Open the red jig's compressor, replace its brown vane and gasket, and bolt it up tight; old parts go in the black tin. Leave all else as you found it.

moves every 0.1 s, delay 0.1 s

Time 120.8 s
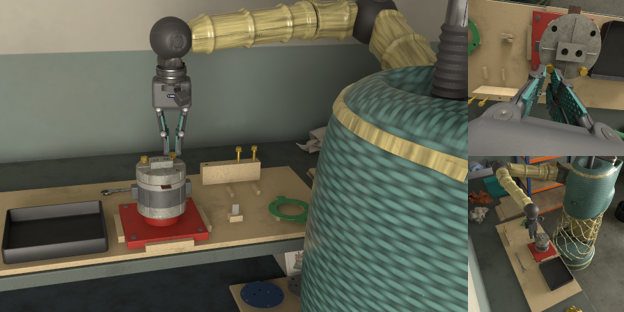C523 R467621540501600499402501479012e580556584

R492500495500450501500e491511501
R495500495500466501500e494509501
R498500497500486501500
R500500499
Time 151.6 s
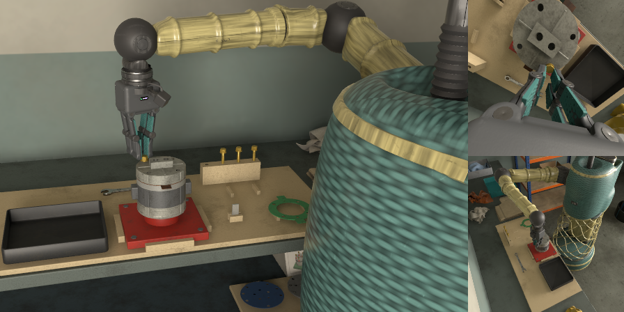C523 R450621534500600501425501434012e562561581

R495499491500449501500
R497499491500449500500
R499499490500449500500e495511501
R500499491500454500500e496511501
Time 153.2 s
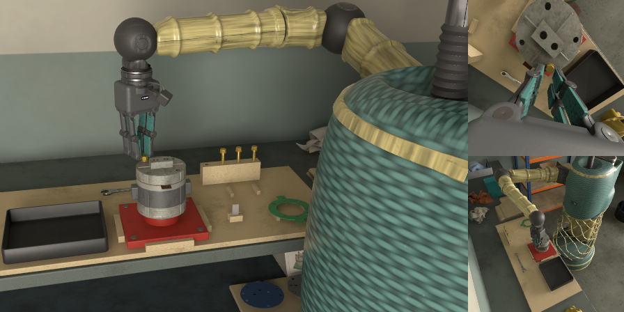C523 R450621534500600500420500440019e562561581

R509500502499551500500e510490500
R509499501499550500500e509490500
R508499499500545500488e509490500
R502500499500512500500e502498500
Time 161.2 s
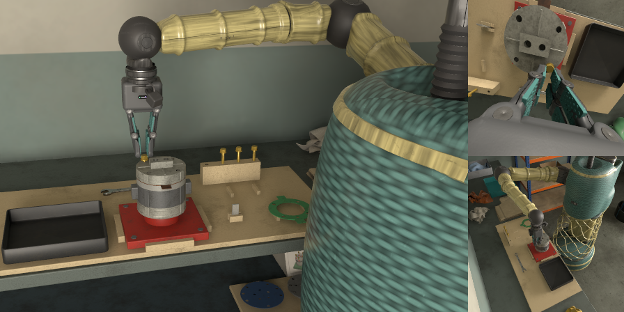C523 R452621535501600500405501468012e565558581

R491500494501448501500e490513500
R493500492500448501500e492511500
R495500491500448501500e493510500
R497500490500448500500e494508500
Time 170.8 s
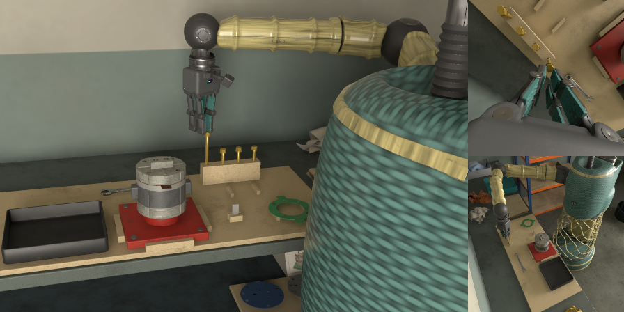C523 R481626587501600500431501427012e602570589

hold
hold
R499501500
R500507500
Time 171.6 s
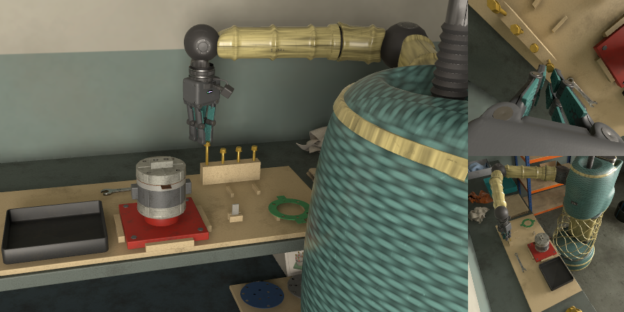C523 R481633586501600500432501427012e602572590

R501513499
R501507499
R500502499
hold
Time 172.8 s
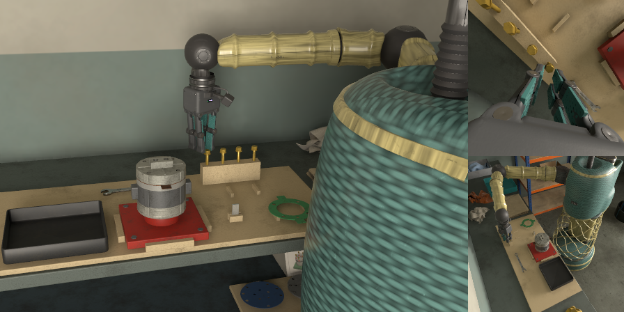C523 R481637586501600500432500427019e602575590

R498470496
R496461488500501500500e496487498
R492456475500502500500
R488461462500507500513
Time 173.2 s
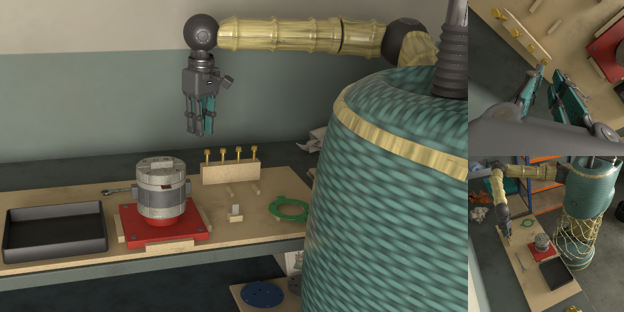C523 R480624582500600500431500428019e602570589

R484470452500514500500
R482483446500517500520
R481492443499516500500
R481497442499516500508e470492496
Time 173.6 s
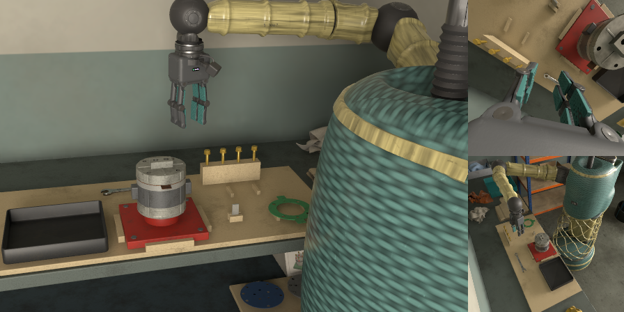C523 R474612561500600500418500443041e594561587

R481500442499515500500
R481502444499514500507
R483502448499514500500
R487506459499511501500
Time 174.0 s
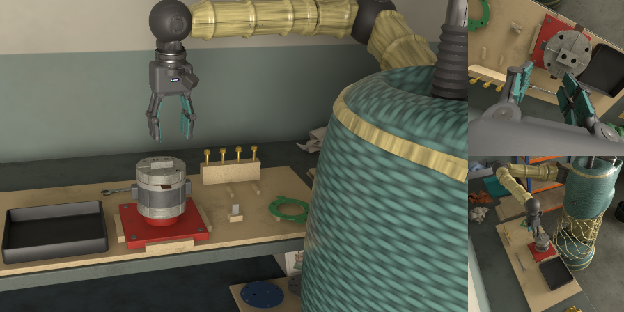C523 R466612536500600500407500464057e579556584

R491512473499506501500
R495513487499503500500
R498507495
hold
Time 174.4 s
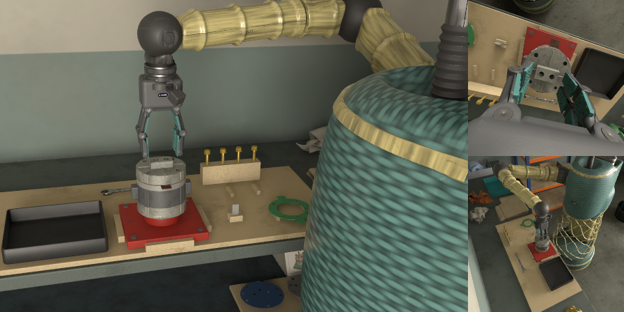C523 R463617526500600500404500472057e571555582

hold
hold
R500506500500499500500
R500511500
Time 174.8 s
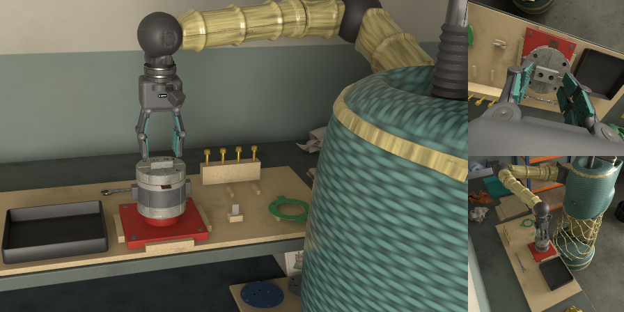C523 R463617525500600499404500472057e571555582

R499513500
R499511500
R500506499
hold
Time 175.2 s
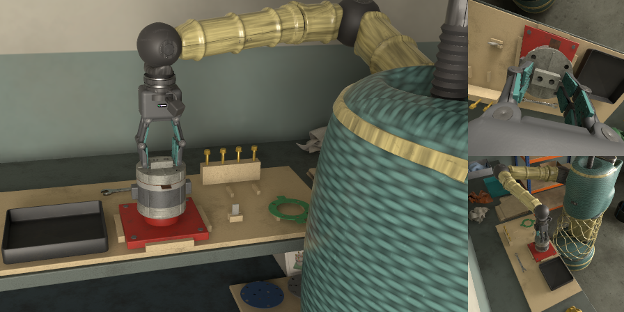C523 R463622525500600499404500471057e570557582

hold
R500500500500499500460
R500500500500499500460
R500499500500500500460
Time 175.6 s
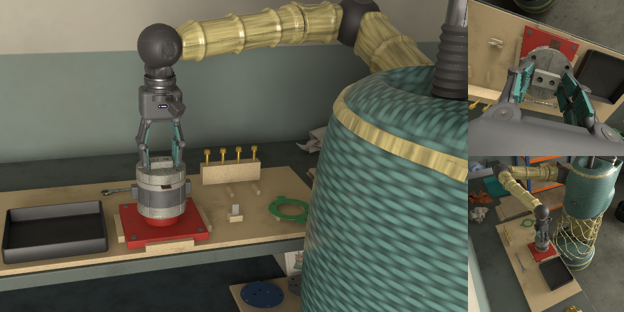C523 R463622525500600499404500470049e570557583

R500499500500500500490
R500499500501500500490
R500499500501500500490
R500499500500500500500
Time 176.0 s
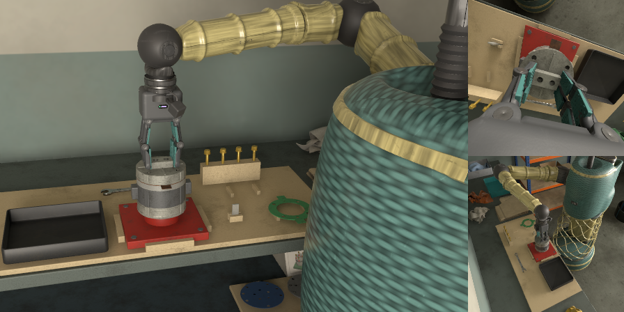C523 R463622525500600500404500471046e570557583

hold
hold
hold
hold
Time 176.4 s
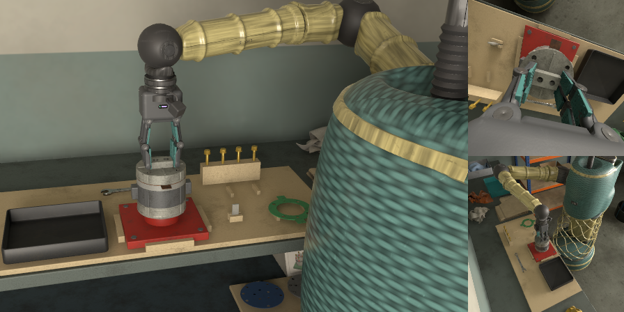C523 R463622525500600500404500471046e570557583

R500496500
R500493500
R500488499e499498499
R498485500
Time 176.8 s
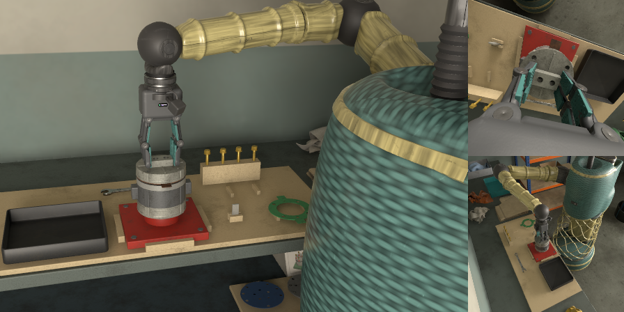C523 R463621525500600499404500471046e570557582

R489483504
R478481510
R465485515
R456493520
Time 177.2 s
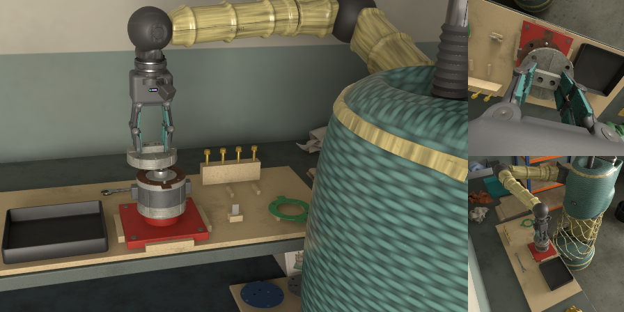C523 R456614528500600499404500471046e567555581

R450498522
R449499523e462507488
R449500522
R450504522
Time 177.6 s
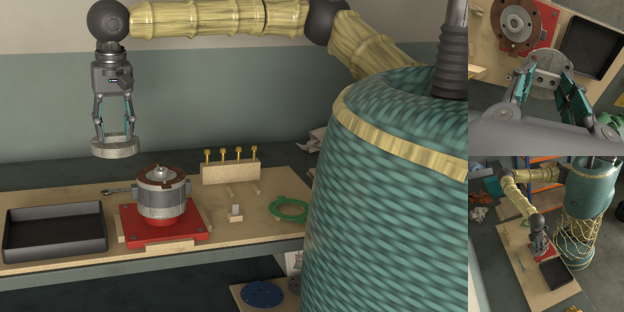C523 R434613537501600499404500471046e552556576

R452513522
R455522521
R462533517
R471542513
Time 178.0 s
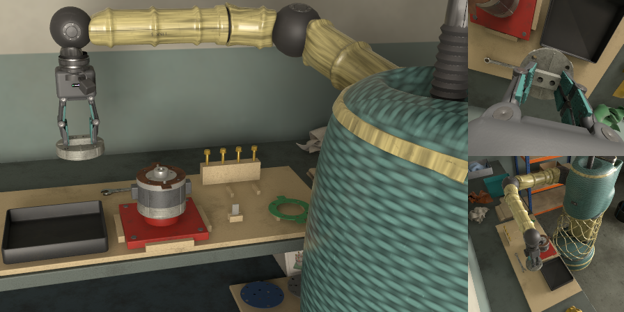C523 R414621546501600499404500471046e535561568

R482548508
R491549505
R497542501501500500500
R500531500
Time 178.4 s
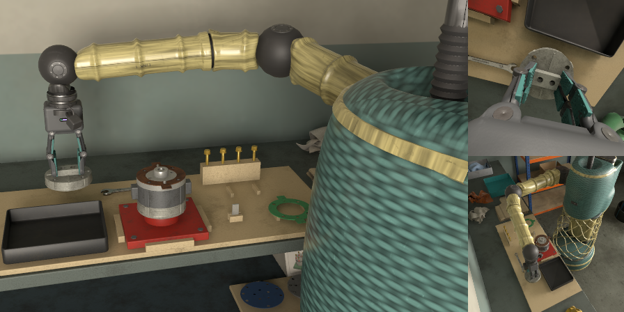C523 R406642549500600500404500471046e527572565

R501522499
R501516500
R501508500
hold
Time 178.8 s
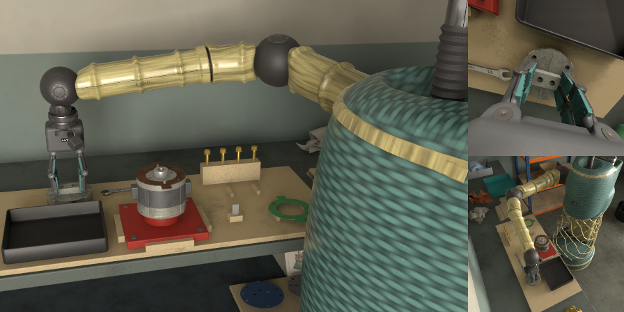C523 R407652549500600500404500471046e526578565

hold
hold
hold
R500499500
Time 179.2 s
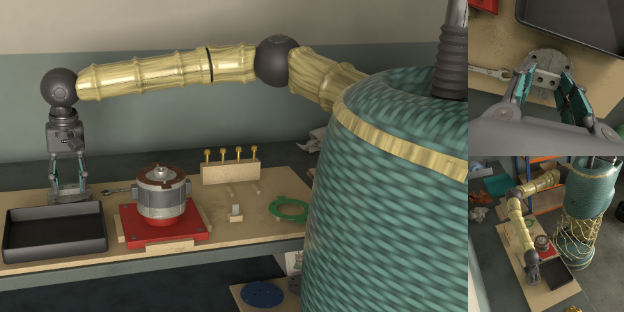C523 R407652549500600500404500471046e526578566

R500501500
R500503499
R500504499
R500503500
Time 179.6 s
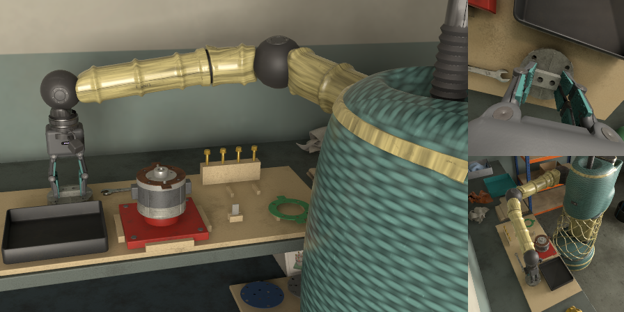C523 R407653549500600500404500471046e526579566

R500498500
hold
hold
hold
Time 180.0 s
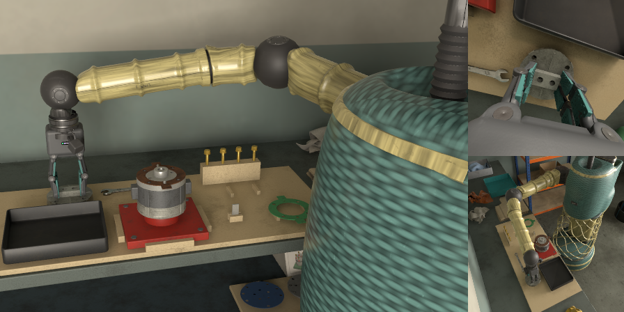C523 R406653549500600500404500471046e526579566

hold
hold
R500499499500500500512
hold
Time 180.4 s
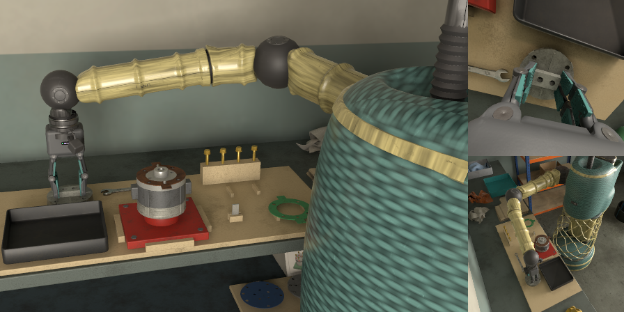C523 R406653549500600500404500471046e526579566

hold
R500500500
R500496500
R500485500
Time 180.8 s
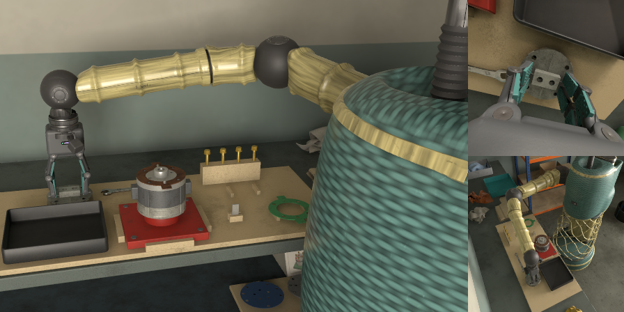C523 R406653549500600500404500471058e526579565

R502471500
R505458499
R511451498
R522447497
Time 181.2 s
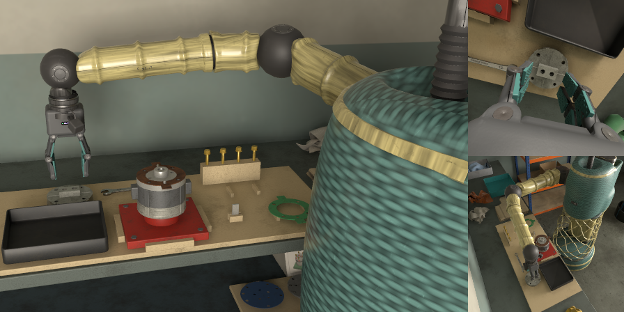C523 R408638549500600500404500471058e527573566

R535452495500500500489
R548463494
R557477493499501499481
R561489492
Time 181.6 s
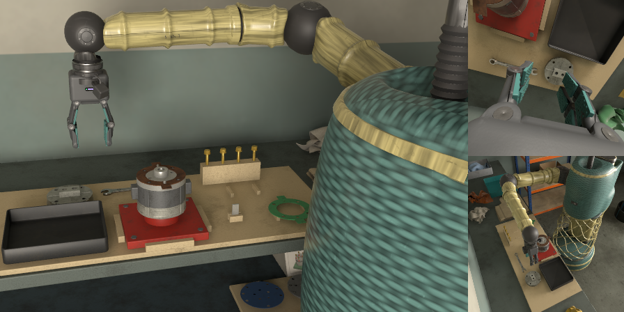C523 R425620547499600501404499471058e541560572

R561496492499500499474
R558501493e550501517
R548505494e541505513
R532512495
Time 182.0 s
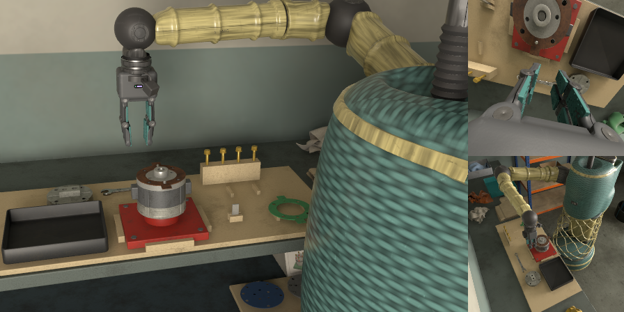C523 R451618545499600501404499471032e564557581

R518513497
R507508498
hold
hold
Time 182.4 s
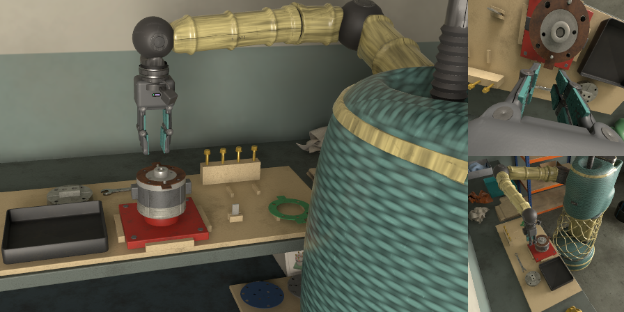C523 R458622544500600500404500471032e573559584

hold
hold
R499508500
R499516500
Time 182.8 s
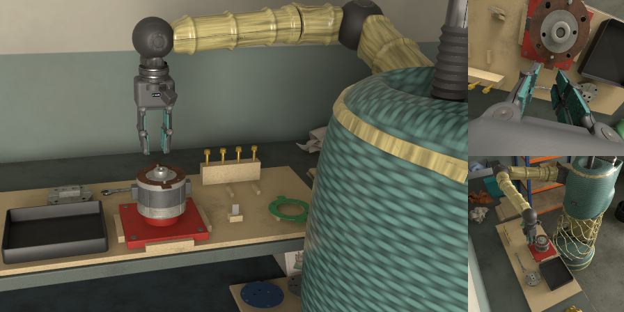C523 R458622544500600500404500471032e572559584

R499518500
R500515500
R500508499
hold
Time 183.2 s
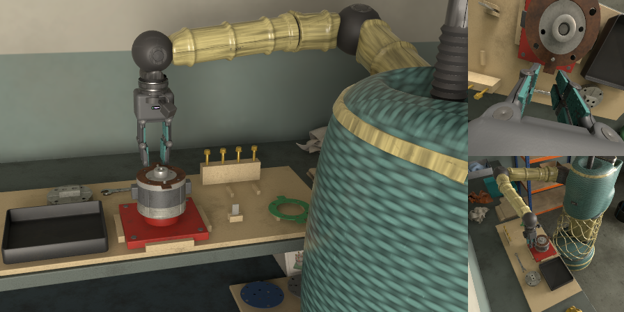C523 R457630544500600500404500471032e572562584

hold
R500499500500500500468
hold
hold
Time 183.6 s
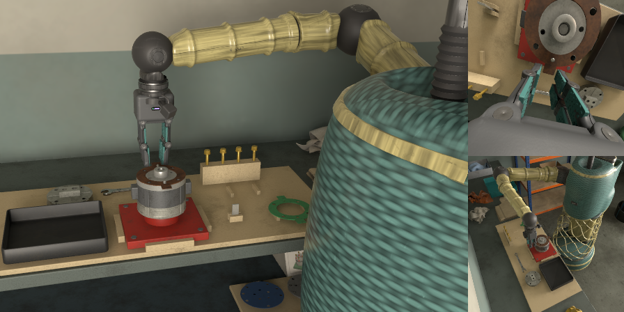C523 R457630544500600500404500471020e572563584

hold
hold
hold
R500492499
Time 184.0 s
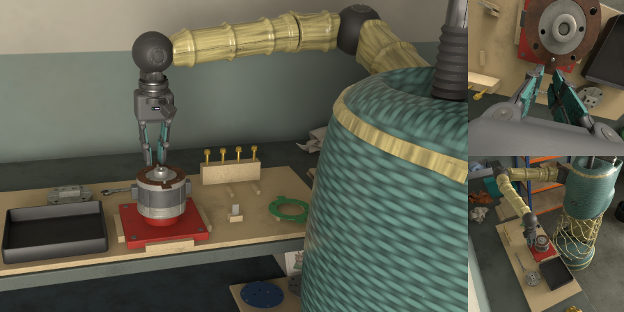C523 R457630544500600500404500471019e572563584

R498484499501499500500
R490480495500496500500
R479481490500491500500
R465488484500484500500e464498490
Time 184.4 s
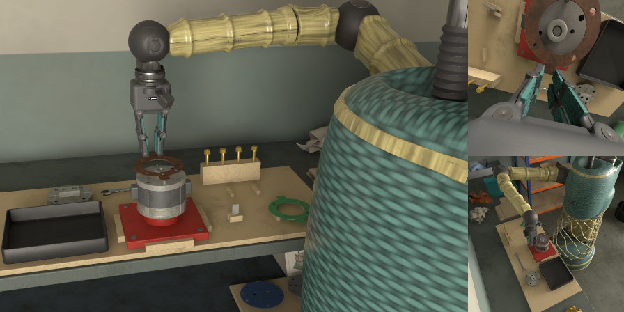C523 R454623543500600500406500467019e570560583

R454495479500479500500e452503486
R448499476501477501500e449505483
R447500475501477501500
R448500475501477501500
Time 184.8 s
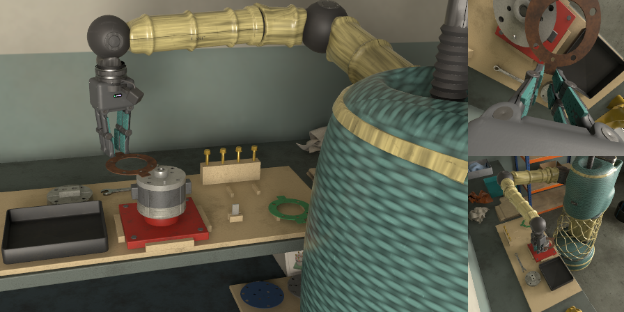C523 R434621533500600500421500439019e551560577

R448502476500476501500
R449507477500474501500
R450514477501473501500
R455525479501477502500
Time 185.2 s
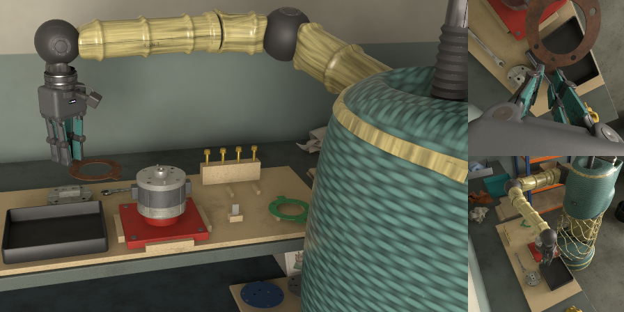C523 R412623522501600499449500414019e529563565

R462536482501483502500
R473542489500490501500
R484542494
R493535497
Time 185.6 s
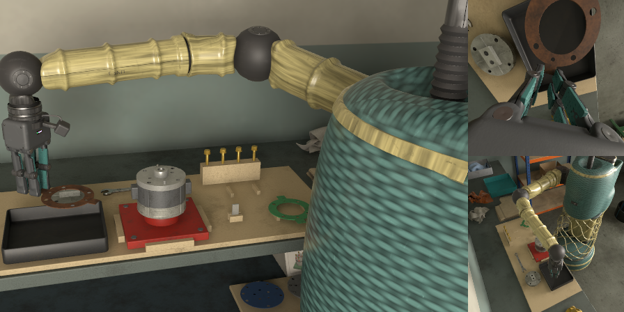C523 R398638515500600499469499405019e513572554

R498526499
R500514499
hold
hold
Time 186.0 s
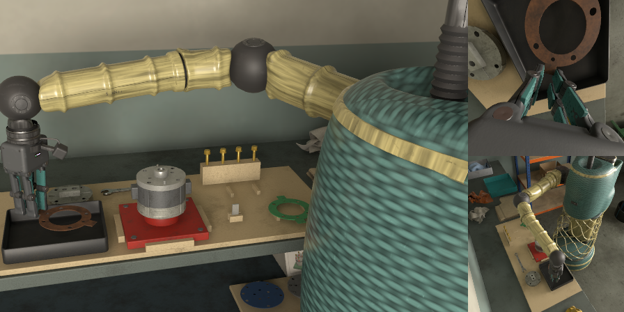C523 R397648514500600499469499405019e511578553

hold
hold
hold
R500500500
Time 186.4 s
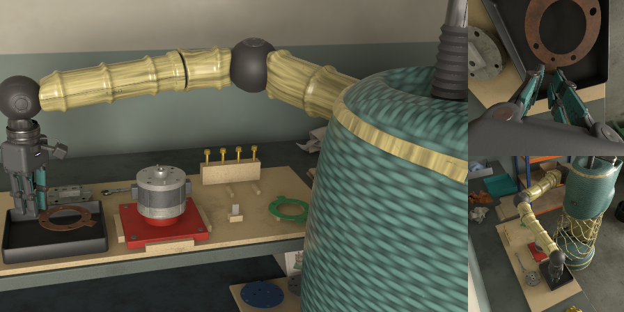C523 R397647514500600499469499405019e511578553

hold
hold
R502506499501501500500
R503513497
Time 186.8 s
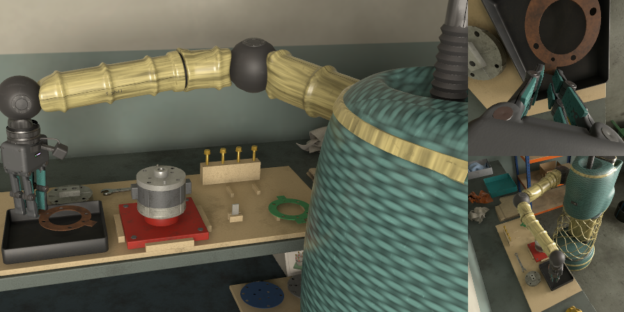C523 R397648514500600500469499405019e511578553

R502519498
R501520499
R501518499
R500512499
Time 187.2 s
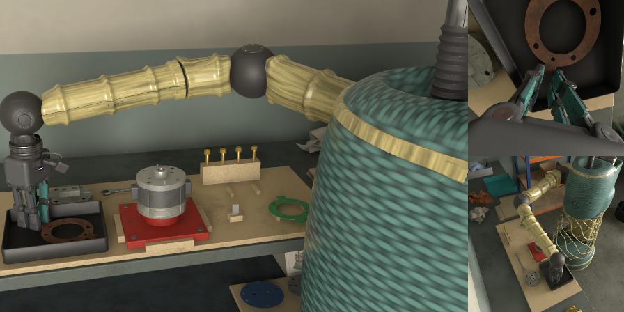C523 R398656514500600500468500405019e511581554

R500506500
hold
hold
R500500500500500500510
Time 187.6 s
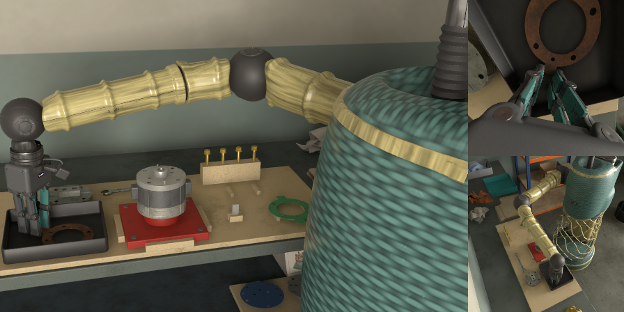C523 R398658513500600500468500405019e511583554

hold
hold
hold
R500499500
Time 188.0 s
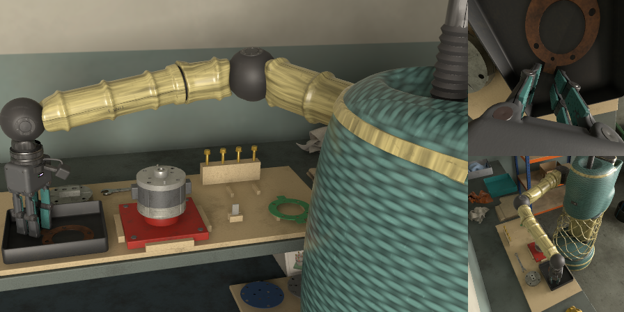C523 R398658513500600500468500405029e511583554

R500494500
R500487499
R500480499
R501473500e502490501
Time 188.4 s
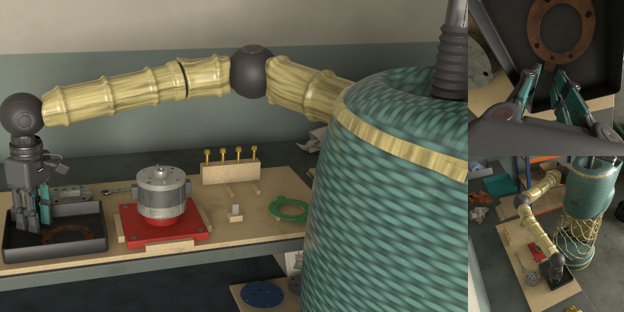C523 R398654513500600500468500405029e511582554

R504460500
R508448501500501500500
R519442503500503500500
R531447504500507499505
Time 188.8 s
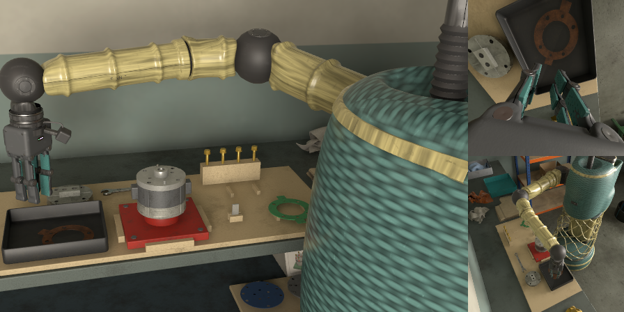C523 R400635514499600500467500406029e514573555

R544459507500518499500
R554472508499528499503
R560485509499530499500
R563494510499529499500
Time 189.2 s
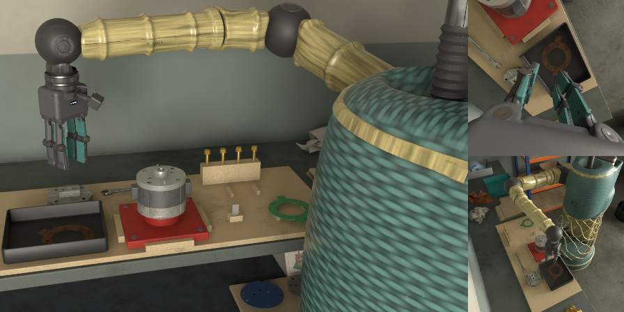C523 R420619517499600501440500420037e529561564

R563499510499528499503
R563500509499527499505e554496523
R560501508499525499500
R554502508499522499500
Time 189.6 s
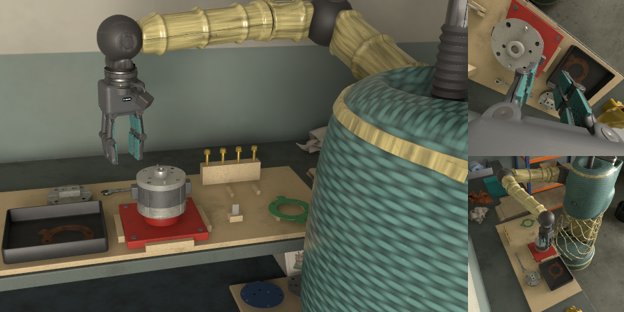C523 R448618522499600501413499451042e553556576

R540507506499517499500
R526512503499511498500
R512510501499505498500
hold
